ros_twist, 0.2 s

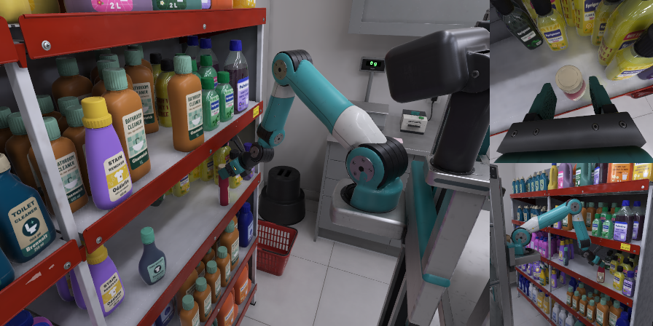R 730 -305 156, 77 -14 -62, -18 -98 0, 56. Camera 259 630 730, 35 -82 -46, -92 -40 1

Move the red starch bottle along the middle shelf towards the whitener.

twist: {linear: {x: 0.060, y: -0.011, z: -0.006}, angular: {x: 0.00, y: 0.00, z: 0.00}}
gripper: {position: 0.056}
